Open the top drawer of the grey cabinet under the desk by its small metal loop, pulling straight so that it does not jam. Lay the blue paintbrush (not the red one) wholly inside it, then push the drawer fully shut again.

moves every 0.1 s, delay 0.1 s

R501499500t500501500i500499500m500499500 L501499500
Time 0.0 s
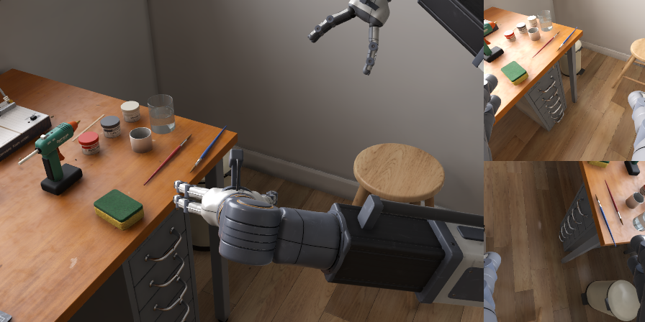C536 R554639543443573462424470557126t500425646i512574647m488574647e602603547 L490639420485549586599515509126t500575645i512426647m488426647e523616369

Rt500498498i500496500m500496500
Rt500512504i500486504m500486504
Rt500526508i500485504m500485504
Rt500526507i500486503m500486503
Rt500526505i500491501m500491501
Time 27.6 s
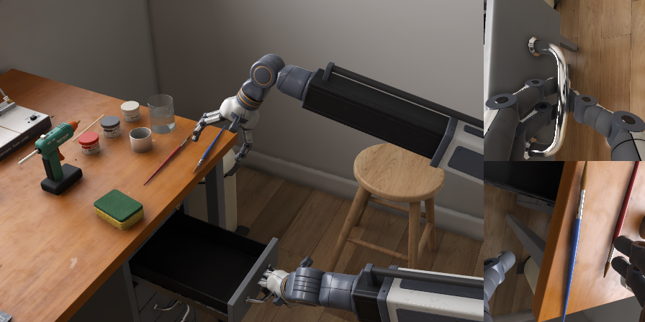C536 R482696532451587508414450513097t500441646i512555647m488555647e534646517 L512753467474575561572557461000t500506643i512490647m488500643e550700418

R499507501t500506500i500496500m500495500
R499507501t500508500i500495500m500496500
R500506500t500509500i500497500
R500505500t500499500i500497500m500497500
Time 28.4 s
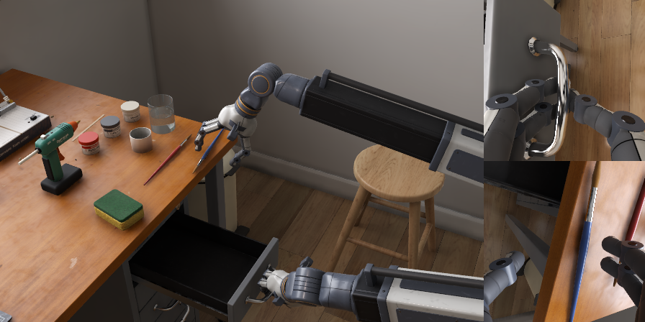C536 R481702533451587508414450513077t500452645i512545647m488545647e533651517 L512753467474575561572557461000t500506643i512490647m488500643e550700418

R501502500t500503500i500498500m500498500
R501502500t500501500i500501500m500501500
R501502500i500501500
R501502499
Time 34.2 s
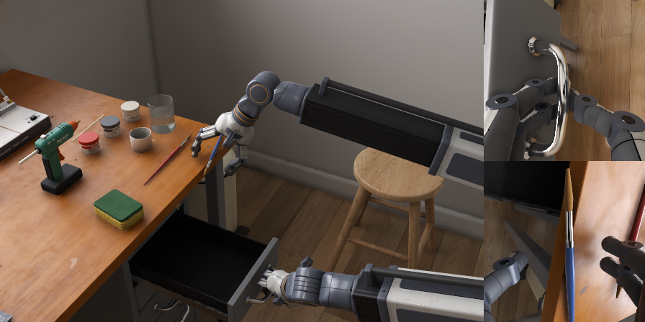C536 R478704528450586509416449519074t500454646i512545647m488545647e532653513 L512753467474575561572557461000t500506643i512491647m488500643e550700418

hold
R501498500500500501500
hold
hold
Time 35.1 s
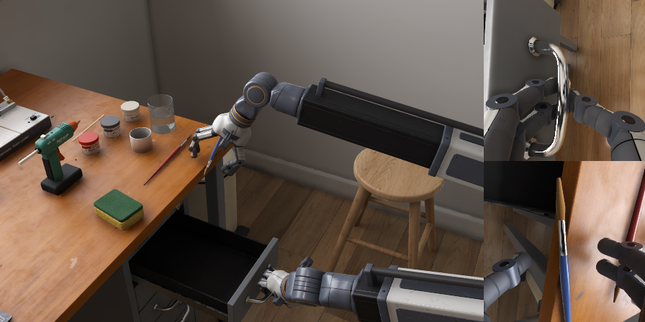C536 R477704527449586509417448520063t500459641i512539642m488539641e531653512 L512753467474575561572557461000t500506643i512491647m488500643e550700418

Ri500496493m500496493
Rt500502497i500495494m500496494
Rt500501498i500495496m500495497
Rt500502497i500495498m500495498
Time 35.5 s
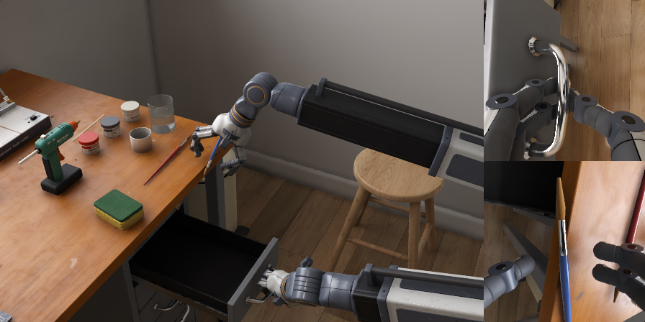C536 R477704527449586509417448520053t500464635i512533633m488533632e531653512 L512753467474575561572557461000t500506643i512491647m488500643e550700418

Rt500503496i500496499m500496499
Rt500504497i500495500m500495500
Rt500504498i500495500m500495500
Rt500504500i500495500m500495500
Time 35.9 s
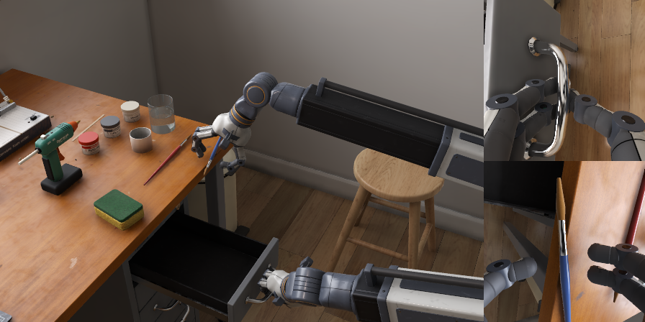C536 R477704527449586509417448520044t500467630i512528631m488528631e531653512 L512753467474575561572557461000t500506643i512491647m488500643e550700418

Rt500503500i500495500m500495500
Rt500506500i500495500m500495500
Ri500495500m500495500
Rt500505500i500495500m500495500
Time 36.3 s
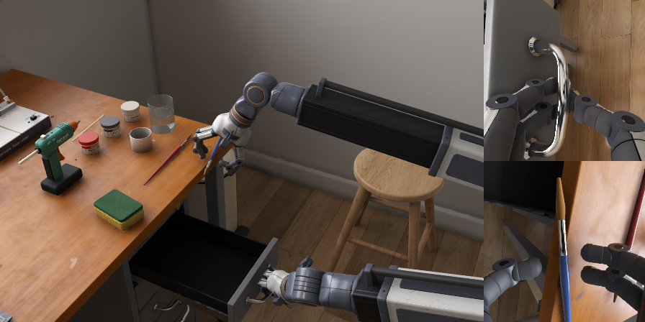C536 R477704527449586509417448520033t500472630i512522631m488522631e531653512 L512753467474575561572557461000t500506643i512491647m488500643e550700418

Rt500504500i500495500m500495500
Rt500504500i500495500m500495500
Rt500504500i500495500m500495500
Rt500505500i500495500m500495500
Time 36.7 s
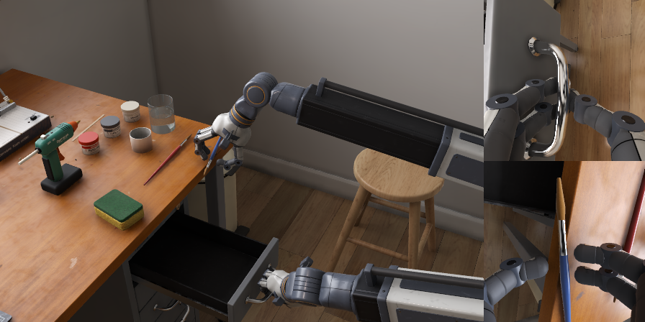C536 R477704527449586509417448520022t500477630i512516631m488516631e531653512 L512753467474575561572557461000t500506643i512491647m488500643e550700418

Rt500505500i500495500m500495500
Rt500505500i500495500m500495500
Rt500505500i500495500m500495500
R501498500t500505500i500495500m500500499
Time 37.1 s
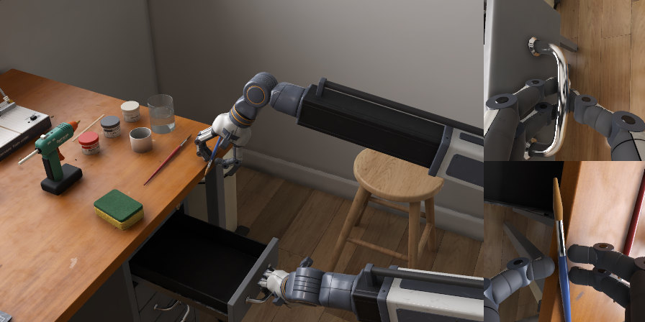C536 R477704527449586509417448520010t500483630i512510631m488510631e531653512 L512753467474575561572557461000t500506643i512491647m488500643e550700418

Rt500505500i500495500m500501500
Rt500501498i500499499m500498499
R501498500t500502497i500498498m500495498
Rt500504496i500497497m500493497
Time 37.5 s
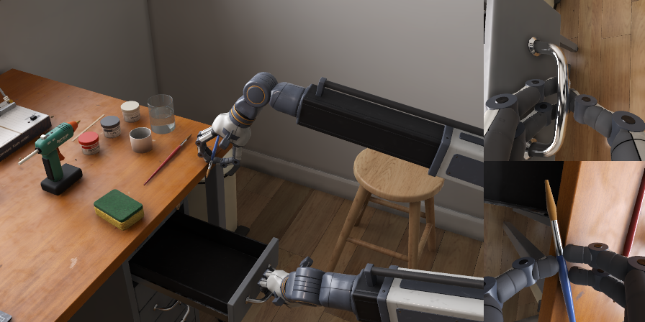C536 R477704527449586509417448520005t500486631i512507632m488510631e531653512 L512753467474575561572557461000t500506643i512491647m488500643e550700418

Rm500495498
Rt500505498i500496498
Rm500496499
R501498500
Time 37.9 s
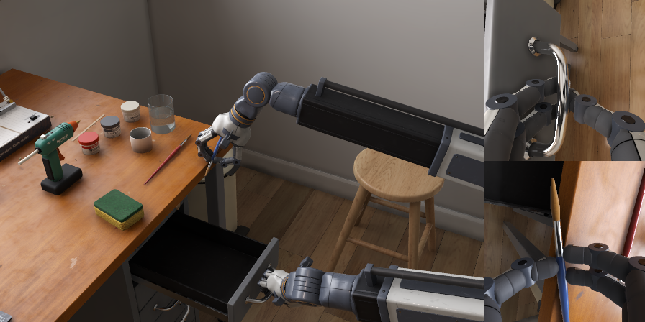C536 R477704527449586509417448520004t500486629i512507630m488508630e531653512 L512753467474575561572557461000t500506643i512491647m488500643e550700418

R501498501m500495498
hold
hold
hold
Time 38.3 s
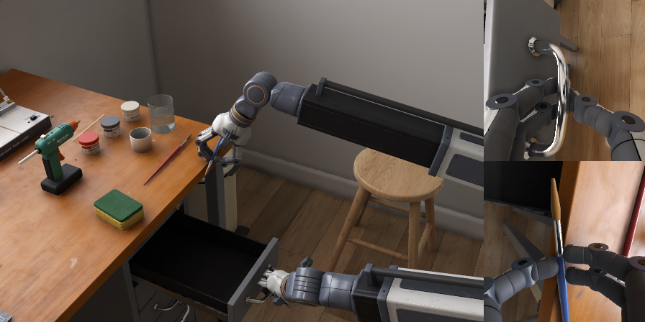C536 R477704528449586509417448520004t500486630i512507630m488508631e531653512 L512753467474575561572557461000t500506643i512491647m488500643e550700418

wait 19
R502495500
R502491500
R501487500
R501486499
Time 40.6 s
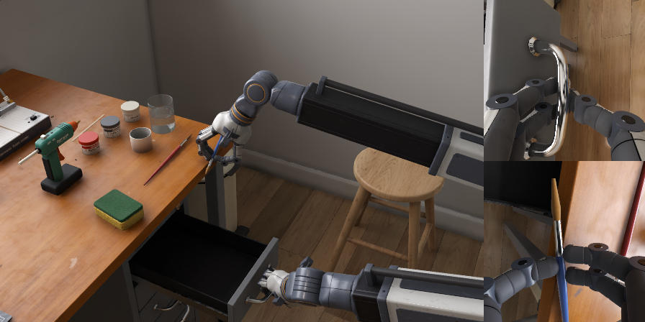C536 R477702528449586509417448520004t500486630i512507630m488507631e531652512 L512753467474575561572557461000t500506643i512491647m488500643e550700418

R502485499
R503485499
R502489499
hold
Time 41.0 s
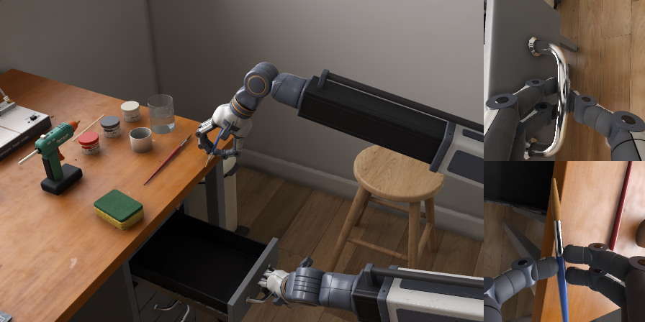C536 R477697528449586509417448520004t500486630i512507630m488507631e531648512 L512753467474575561572557461000t500506643i512491647m488500643e550700418

hold
hold
R506494495499500500500 L501495500500500500500
R512489488498499500500 L503495499
R520483476496497499500 L504495498
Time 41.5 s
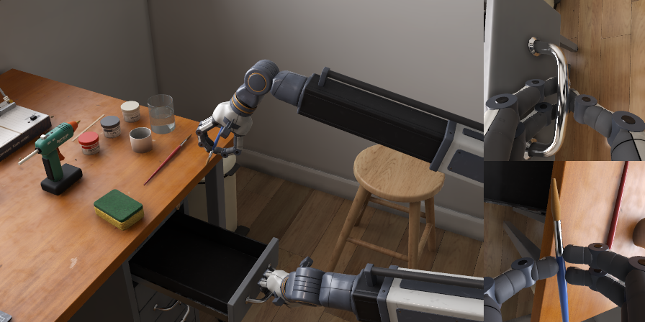C536 R479695526449586508417449520004t500486630i512507630m488507631e533645511 L512753467474575561572557461000t500506643i512490647m488500643e550700418

R526481467495495499500 L505495497
R523492459495494499500 L506495496500500499500
R515509455496494498500 L506495496
R505525455497495498500 L504496497
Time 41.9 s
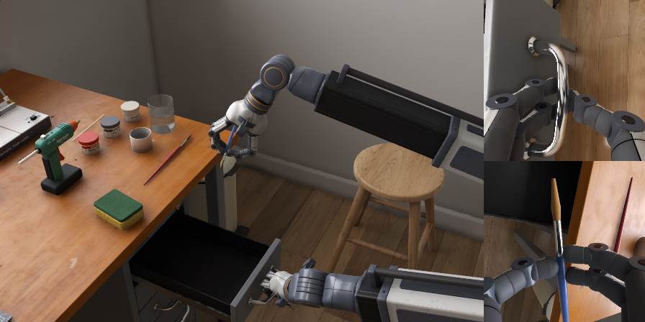C536 R487690514450586500415450518004t500486630i512506630m488507631e540642504 L514753466474575561572557461000t500505642i512491647m488500643e551700417

R499534458499496499500 L503496498500501500500
R496539460499495499500 L502495498
R495539461500494499500 Lt500479487i500518492m500512494
R493539463500491498500
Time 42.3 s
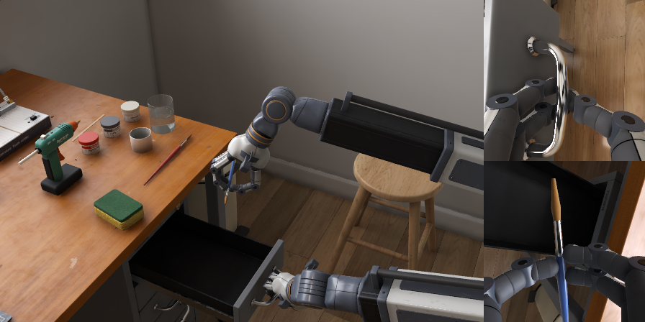C536 R487704495452588495413453513004t500486630i512506630m488507631e540653492 L515753465475575561573556460000t500505642i512491647m488500642e552700417

R492540466501487498500
R491538473501484498500
R491535480501482498500
R491534485502481498500
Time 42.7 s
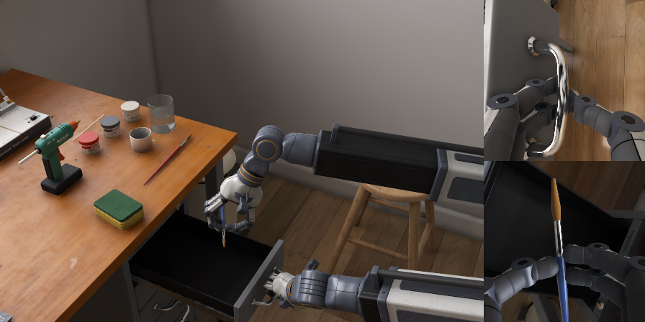C536 R483721481456589488411455497004t500486630i512506630m488507631e534667483 L515753465475575561573556460000t500505642i512491647m488500643e552700417

R491535489502482498500
R493539493502488497500
R495542496503493497500
R497543499503497498500
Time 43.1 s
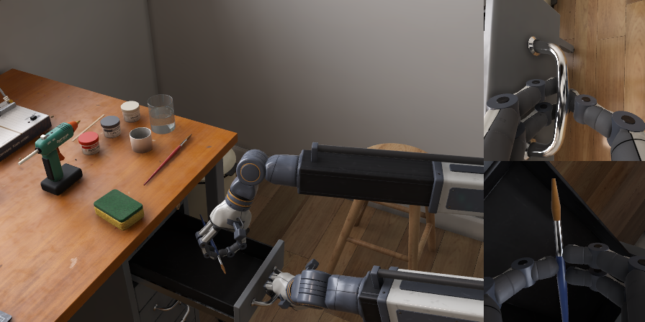C536 R479738476463591480412459475004t500486630i512506630m488507631e526680483 L515753465475575561573556460000t500505643i512491647m488500643e552700417

R498541501503500499500
R499533501502501499500
R500523500
R500515499
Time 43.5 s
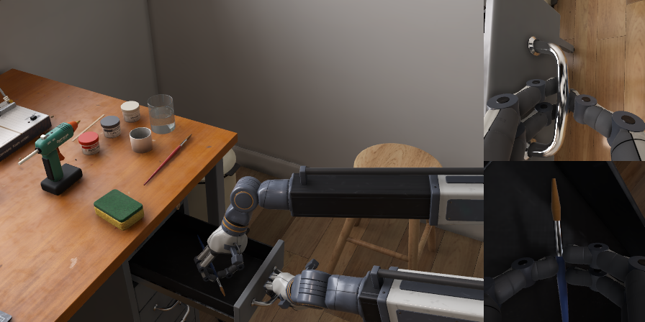C536 R478755476466593483412463471004t500486630i512506630m488507631e523694482 L515753465475575561573556460000t500506643i512491647m488500643e552700417

R500511499501500500500
R501506500
hold
hold
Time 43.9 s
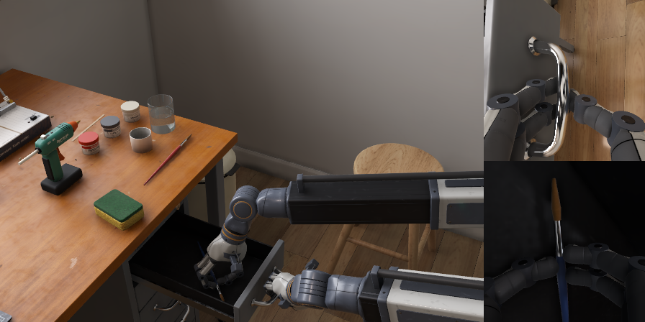C536 R478760476467593484412463471003t500487629i512507630m488507631e522698481 L515753465475575561573556460000t500506643i512491647m488500643e552700417

R501500500t500502499i500498499m500497499
R501499500t500499500i500499500m500499500
R501498500t500498500i500501500m500501500
R501497500t500497500i500503500m500503500
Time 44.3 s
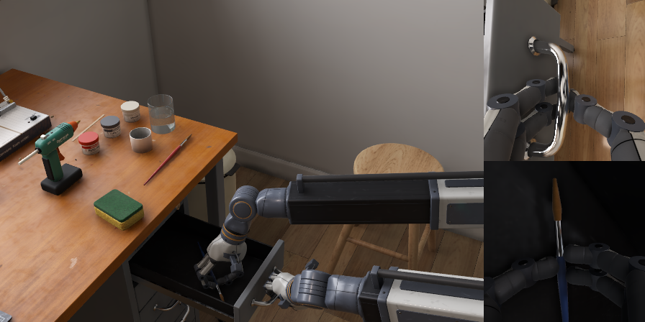C536 R478760476467593484411464471004t500486629i512507631m488508631e522698481 L515753465475575561573556460000t500506643i512491647m488500643e552700417

R501497500t500496500i500504500m500504500
R501495500t500492500i500510499m500510499
R501490500t500491501i500510499
R501483501499501502500t500496500i500507500
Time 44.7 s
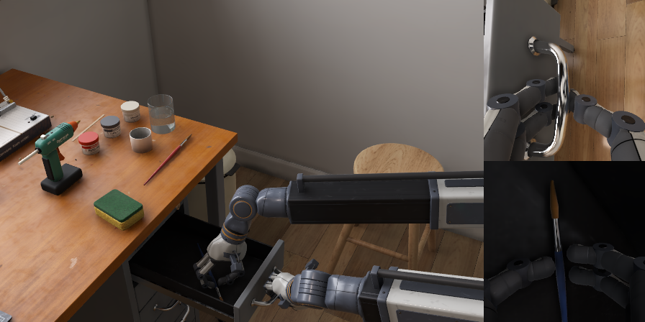C536 R478759476467593484412463471018t500480629i512514630m488515631e523697481 L515753465475575561573556460000t500506643i512491647m488500643e552700417

R502475502499502506500t500501500
R503468505498504510500
R507460511499506510500t500502500
R511454519499507507500
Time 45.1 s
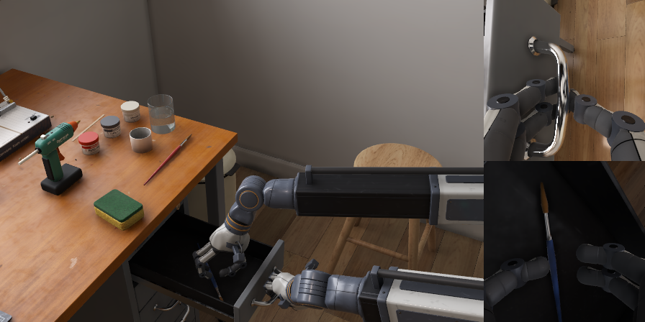C536 R478750477459590484414456474024t500478629i512519630m488519630e528691482 L515753465475575561573556460000t500506643i512491647m488500643e552700417

R514451524500507504500t500501500
R515452525500508501500
R515453526501508500500
R516453526501508499500
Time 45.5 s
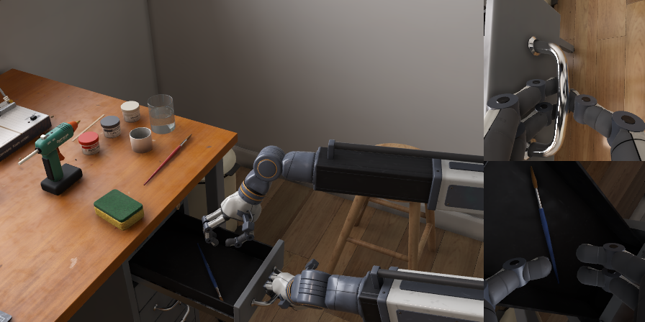C536 R483731486452587488415450484022t500480629i512519631m488519630e537676487 L515753465475575561573556460000t500506643i512491647m488500643e552700417

R516452526501510499500
R515453525501513499500
R513455523501515499500
R512459520501516499500
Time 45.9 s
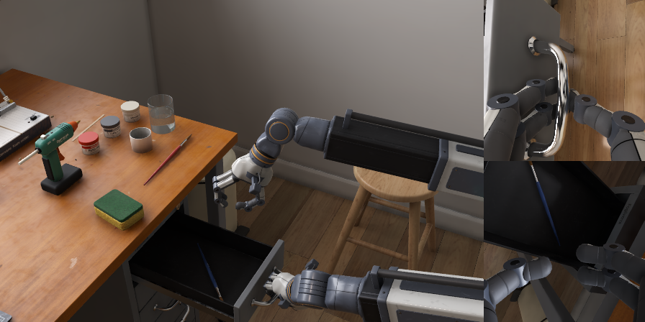C536 R490712497452588497413452496022t500480629i512519631m488519630e543660492 L515753465475575561573556460000t500506643i512491647m488500643e552700417

R509469515501513499500
R506480509501508499500
R503490504500504500500
R501495501
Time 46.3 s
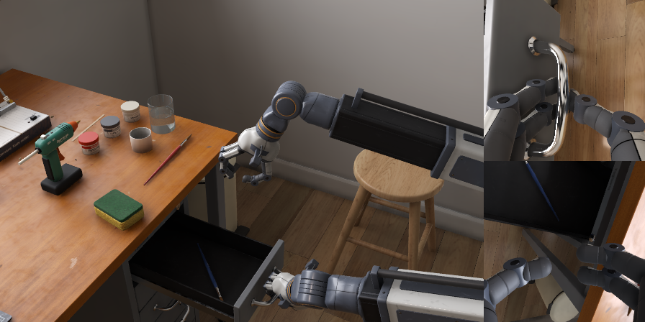C536 R493699504453588506412453511022t500480629i512519631m488519630e545649493 L515753465475575561573556460000t500506643i512491647m488500643e552700417

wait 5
R501499499
hold
hold
hold
L496496501
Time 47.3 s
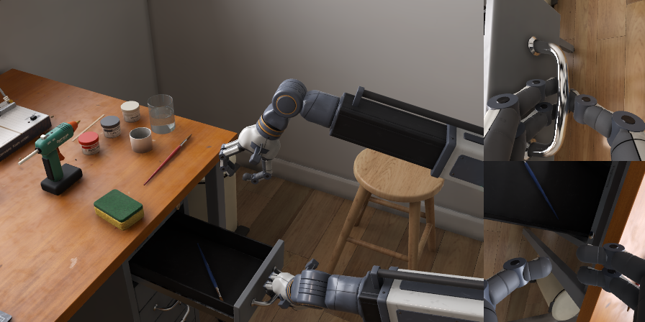C536 R493699505453588506413453513022t500480629i512519631m488519630e545648493 L515753465475575561573556460000t500506643i512491647m488500643e552700417

L490496505500500501500i500518491
L480496510500500503500
L471496515501500504500
L463496519501499505500
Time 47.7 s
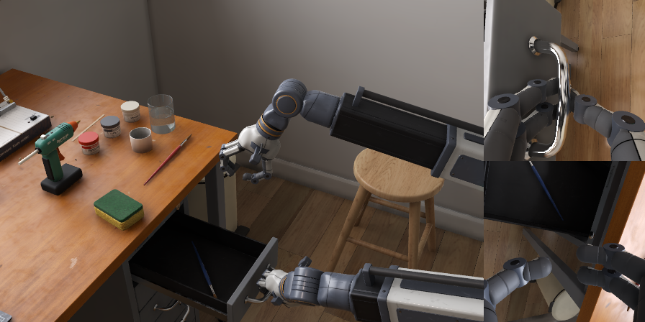C536 R493699505453588506413453513022t500480629i512519631m488519630e545648493 L510753468473575561571558461000t500506643i512493647m488501643e549700419

L459496521501499505500t500478487i500516493
L457496522501499506500i500515493
L456496523501499506500
L456496523501499506500t500478486
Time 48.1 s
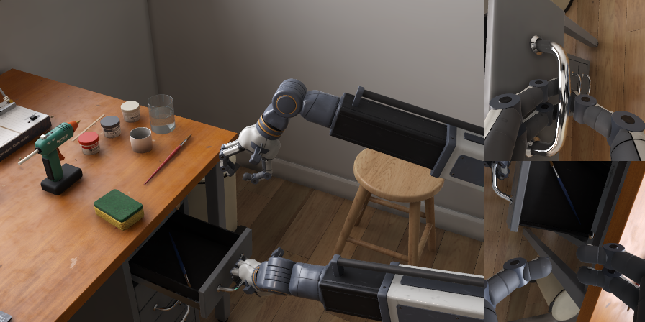C536 R493699505453588506413453513022t500480629i512519631m488519630e545648493 L493753478467571562568564463000t500505643i512494646m488501643e536702427

L456496523501499506500
L457496522502499506500
L457496522502499505500t500478486i500512494
L457496522501499505500
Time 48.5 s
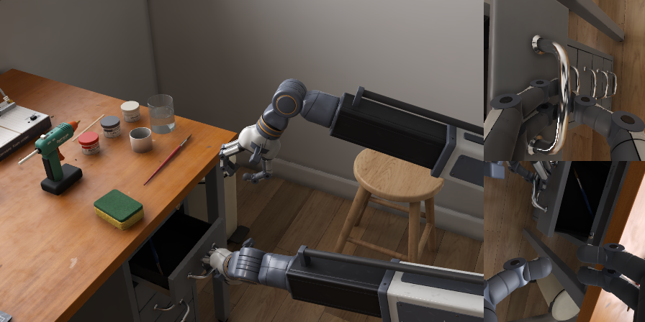C536 R493699505453588506413453513022t500480629i512519631m488519630e545648493 L474753488460567563563569466000t500505642i512496646m488501643e522705436

L458496522501499506500
L464496519501499505500
L471496515501499504500
L479496510
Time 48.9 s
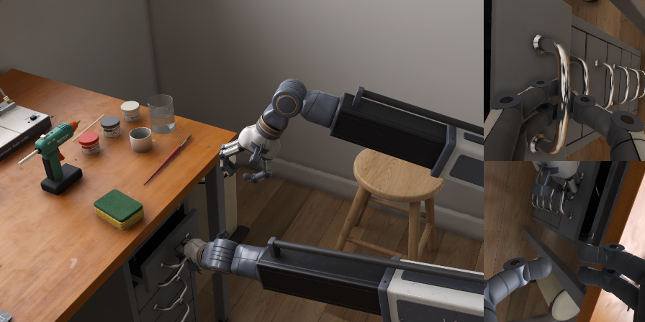C536 R493699505453588506413453513022t500480629i512519631m488519630e545648493 L458753497455563563559574468000t500504642i512496646m488501643e508708445

L485496507501500502500i500511495
L489496505
L489496505500500502500t500478486
L491496504m500512494
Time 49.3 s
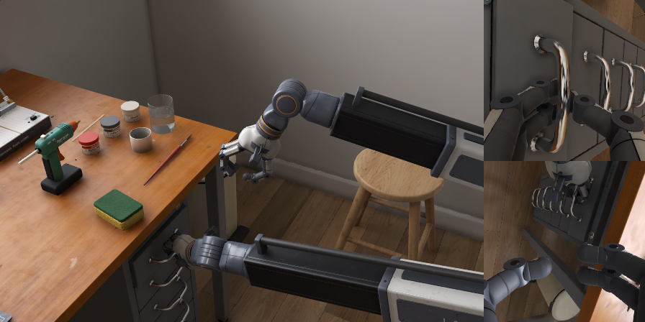C536 R493699505453588506413453513022t500480629i512519631m488519630e545648493 L451753500453561563557576469000t500504642i512495646m488501643e502709449

L494495503500500501500i500513494
Lt500479487
L499495500
Li500516490
Lm500513493
